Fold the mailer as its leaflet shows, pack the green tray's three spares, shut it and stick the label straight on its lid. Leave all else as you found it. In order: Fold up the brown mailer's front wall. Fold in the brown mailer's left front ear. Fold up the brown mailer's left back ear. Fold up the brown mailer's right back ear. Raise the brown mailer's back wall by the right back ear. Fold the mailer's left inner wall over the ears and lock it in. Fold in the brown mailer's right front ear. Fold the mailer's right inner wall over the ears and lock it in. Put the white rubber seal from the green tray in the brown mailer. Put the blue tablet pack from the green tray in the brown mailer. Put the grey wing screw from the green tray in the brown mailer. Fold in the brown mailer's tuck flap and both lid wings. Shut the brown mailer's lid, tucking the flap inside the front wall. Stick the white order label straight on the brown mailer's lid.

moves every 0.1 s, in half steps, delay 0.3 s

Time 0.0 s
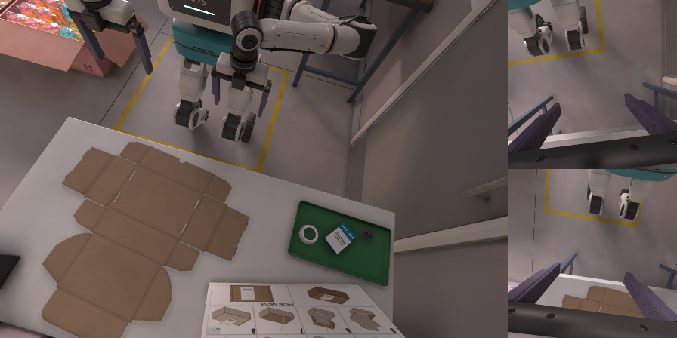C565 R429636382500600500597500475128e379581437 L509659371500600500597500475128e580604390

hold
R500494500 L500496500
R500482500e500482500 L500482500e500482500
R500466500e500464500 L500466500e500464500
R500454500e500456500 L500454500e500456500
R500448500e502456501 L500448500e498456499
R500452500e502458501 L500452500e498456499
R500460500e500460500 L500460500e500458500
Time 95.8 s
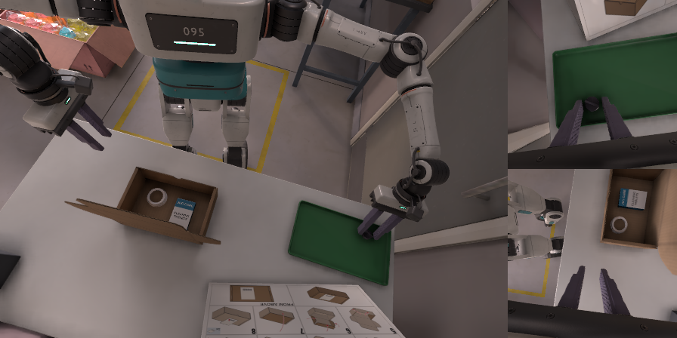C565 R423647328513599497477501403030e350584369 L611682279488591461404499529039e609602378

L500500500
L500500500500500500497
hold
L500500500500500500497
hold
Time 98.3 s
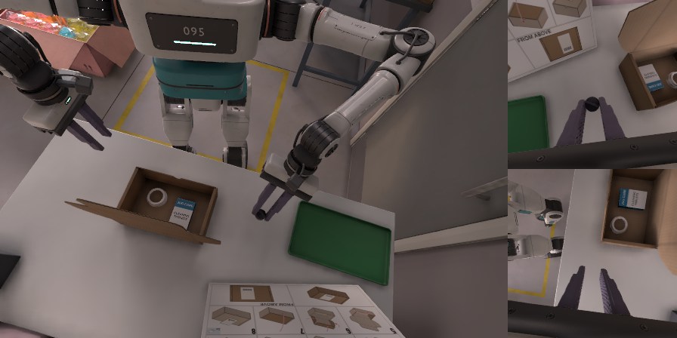C565 R423647328513599498477501403030e350584369 L519661288465586462410481538027e598589362

L375486511498504508500
L377490507501498503500e411476441
L379494502501494494500e385470440
L382498496502488483500e355466446
L384504491503482475500e330470456
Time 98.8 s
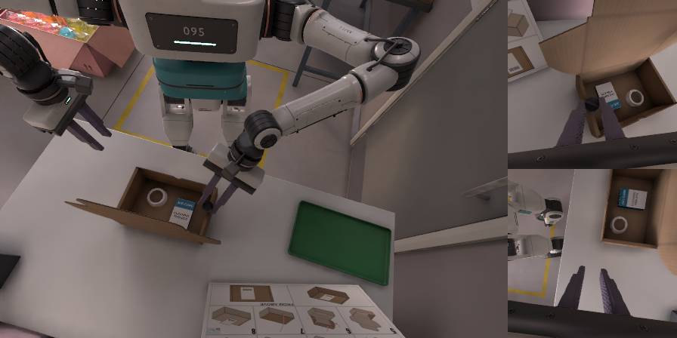C565 R423647328513599497477501403030e350584369 L484658291459584463412475541027e578583345

L392512490502480472500
L403524493501480474500
L433556496500486482500
L466584497498494490500
L488588497500498496500
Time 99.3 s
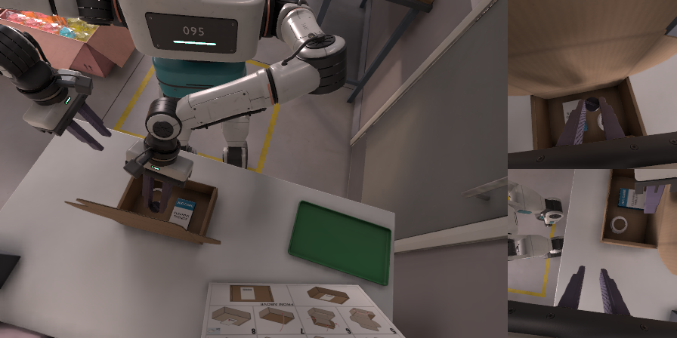C565 R423647328513599497477501403030e350584369 L451662289487591461403496524027e533579335

L498576499
L500550500
L500524500
L500508500
hold
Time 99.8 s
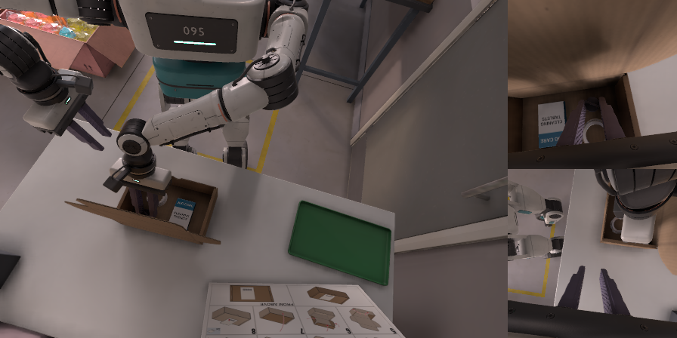C565 R423647328513599497477501403030e350584369 L448681288491592461403500522027e521590334

hold
L503500499500500500515
hold
L500500500
hold
hold
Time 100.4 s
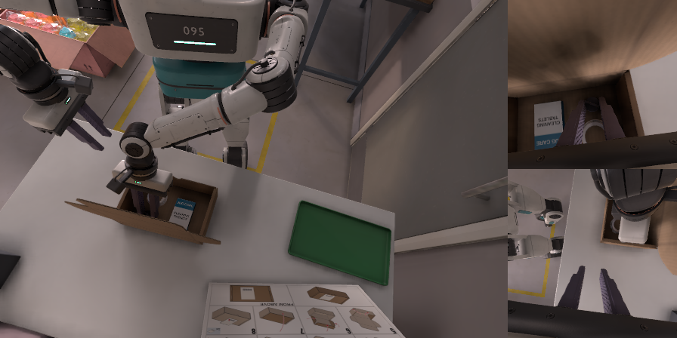C565 R423647328513599497477501403030e350584369 L448682288491591461403500522027e521590333

hold
L500486500
L500462500
L502434501
L505410504
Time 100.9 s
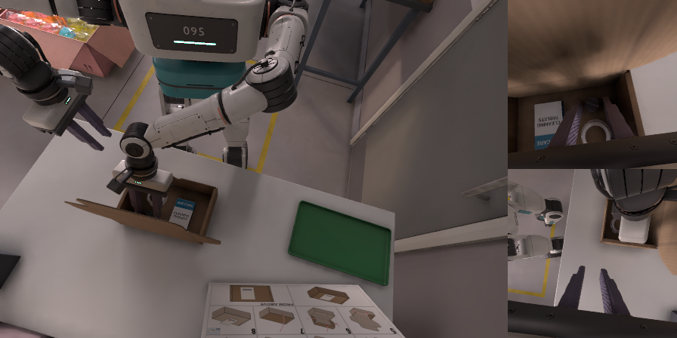C565 R423647328513599498477501403030e350584369 L448680288491591461403500522042e522590333

L515400514e528438516
L534410532
L541430540
L540452537
L530474526
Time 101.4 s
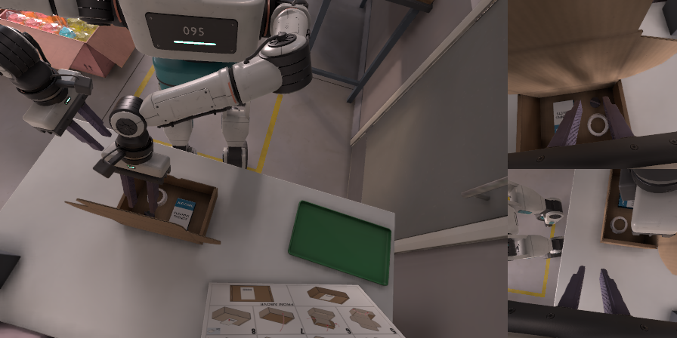C565 R423647328514599498477501403030e350584369 L452657292490591460403500523042e529576337

L513490511
hold
hold
hold
hold
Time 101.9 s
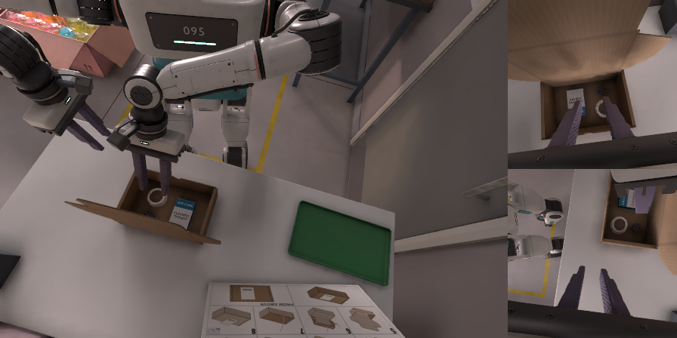C565 R423647328514599498477501403030e350584369 L458650298490591461403499523042e536570339

L500500500
R500492500e502484501 L500492500e499490502
R500476500e502470501 L500478500e499474502
R500462500e500460500 L500462500e500462500
R500452500e500456500 L500452500e502456501
R500448500e502454501 L500448500e501454503
R500452500e503458499 L500452500e501456503
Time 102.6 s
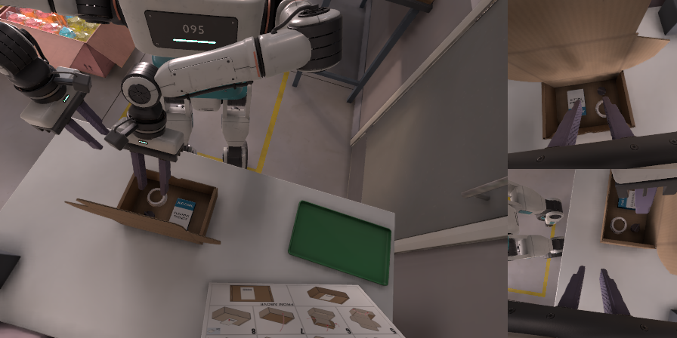C565 R423643328513599498477501403030e350579369 L458647298491591461403500522042e536565339

R500460500e501460498 L500460500e500460500
R500462500e500460500 L500462500e500460500
R500462500e500460500 L500462500e500460500
R500462500e500460500 L500460500e500460500
R500466500e500462500 L500466500e501462498
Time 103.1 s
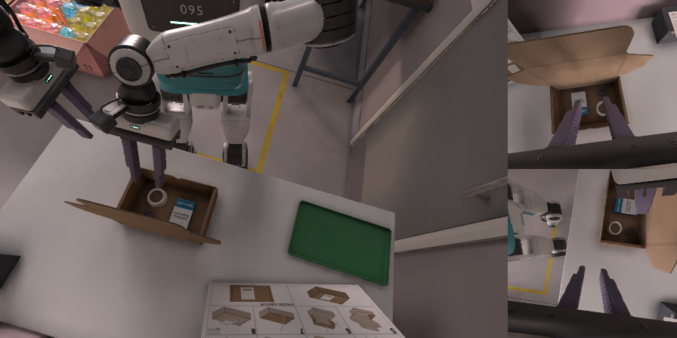C565 R423630327513599497477501403030e351567369 L458634298491592461403500522042e536553340

R500478500e498468499 L500478500e499470497
R500492500
hold
hold
hold
